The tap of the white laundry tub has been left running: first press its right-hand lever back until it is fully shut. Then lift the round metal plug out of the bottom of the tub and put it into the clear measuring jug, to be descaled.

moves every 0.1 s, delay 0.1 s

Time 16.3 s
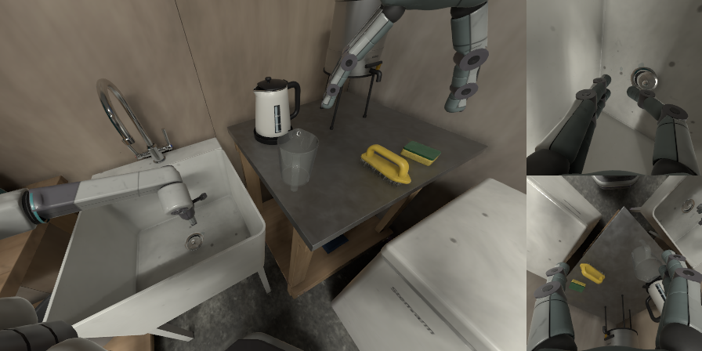C544 R543523309503600509405500532126t500425646i512574647m488574647e606489236 L416648349475588541545548424022t500527644i512487656m488487656e361553276

R510499494501500500500 L484545485494505495500
R509500495501500499500 L484541487495504497500
R507500495 L487532491496503498500
R506500496501500500500 L491522493497502498500e504503505
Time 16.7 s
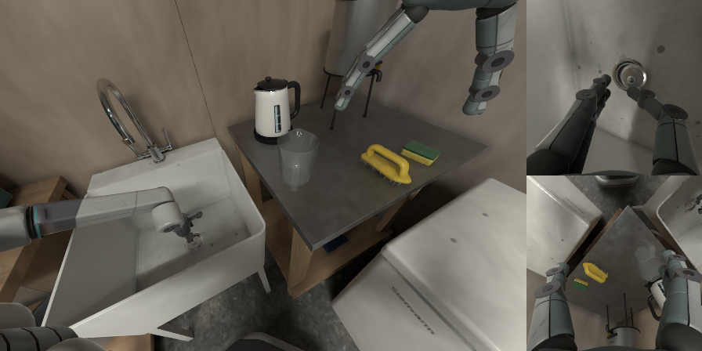C544 R546523307504599510405500532126t500425646i512574647m488574647e609489233 L409668343483592534541538417022t500527644i512487656m488487656e361555276

R504499497 L496511496e503504503
hold
R501498498
L500497500
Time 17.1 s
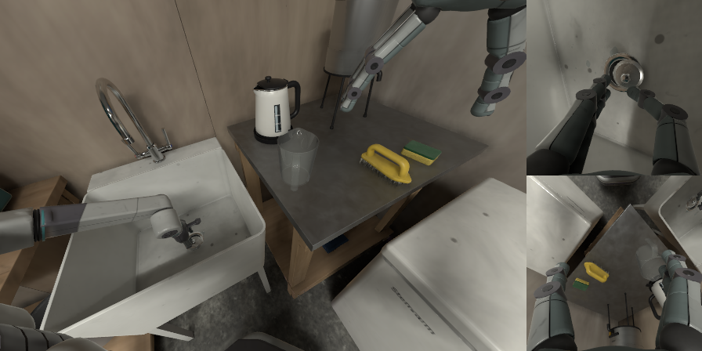C544 R547523306504599511405500532126t500425646i512574647m488574647e610490232 L407672341485593532541536416022t500527644i512487656m488487656e361555276

hold
hold
R502499498
R502498497 L500498500
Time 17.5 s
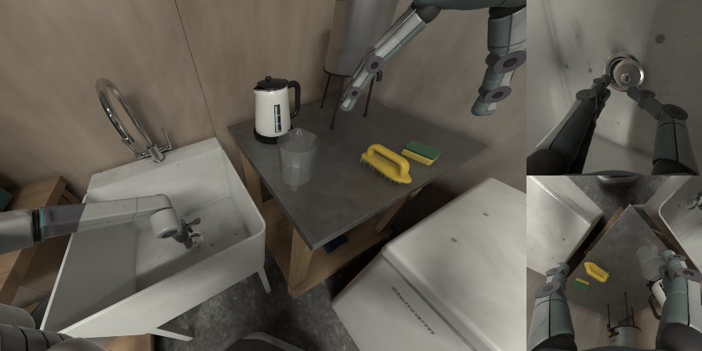C544 R547523306504599511405500532126t500425646i512574647m488574647e610490232 L407672341485593532541536416022t500527644i512487656m488487656e361555276

hold
hold
hold
L501507499
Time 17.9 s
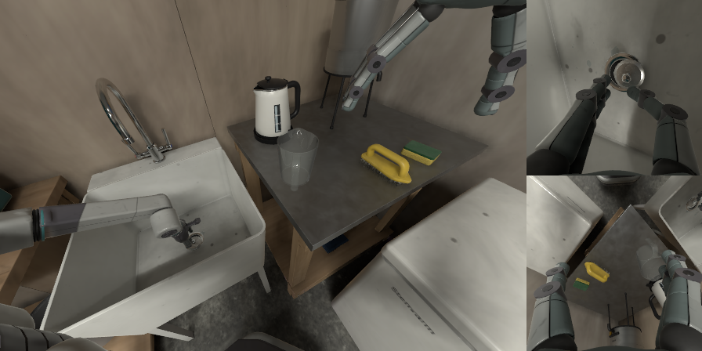C544 R548523306504599511405500532126t500425646i512574647m488574647e610490232 L407672341485593532541536416022t500527644i512487656m488487656e361555276

L501517499
L501524499
L500525499e511510518
L501520498
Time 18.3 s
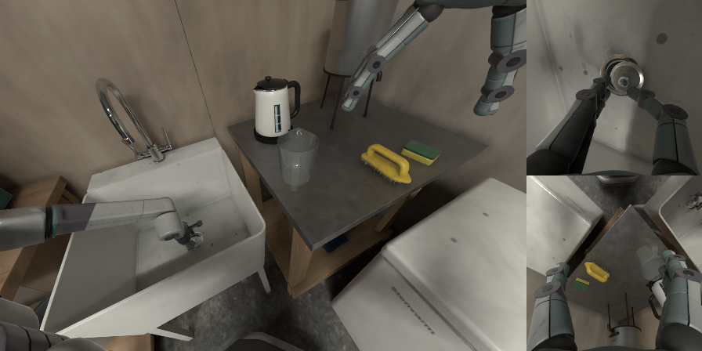C544 R548523306504599511405500532126t500425646i512574647m488574647e610490232 L407681342484593532541536416022t500527644i512487656m488487656e365558283

L501514498
L501506499500500500500
L500501498
hold
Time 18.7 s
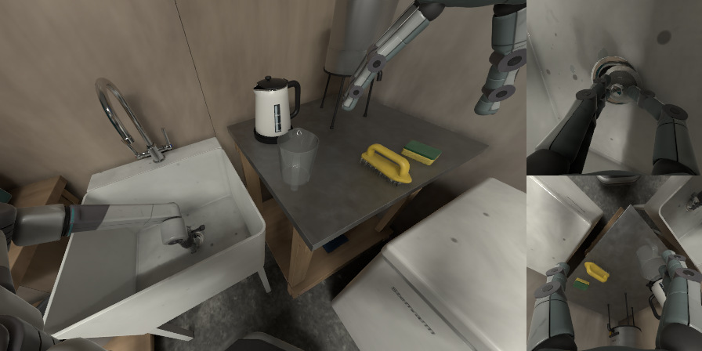C544 R548522306504599511405500532126t500425646i512574647m488574647e610490232 L407686341485593532541536416022t500527644i512487656m488487656e367559285

hold
Lt500490500
Lt500487501
Lt500487501
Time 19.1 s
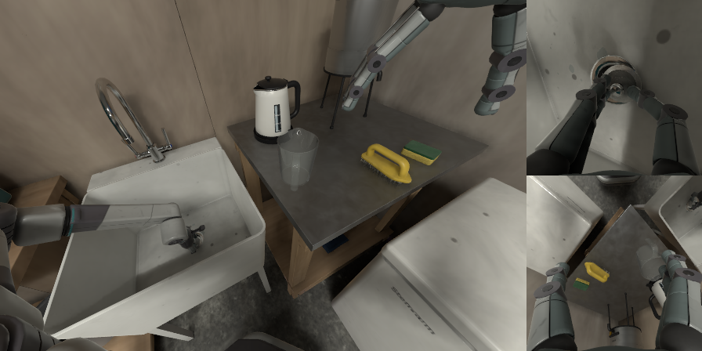C544 R548522306504599511405500532126t500425646i512574647m488574647e610490232 L407686341485593532541536416015t500520644i512487656m488487656e367559285

Lt500485499
Lt500483496
Lt500479492
Lt500478489i501501500
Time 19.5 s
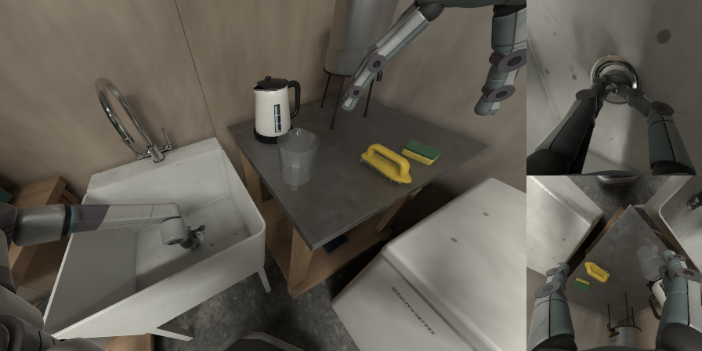C544 R548522306504599511405500532126t500425646i512574647m488574647e610490232 L407686341485593532541536416009t500510645i512486657m488481657e367559285

Lt500479489i502503499m499510499
Lt500483490i503506499m498514498
Lt500489493i504508498m496518497
hold
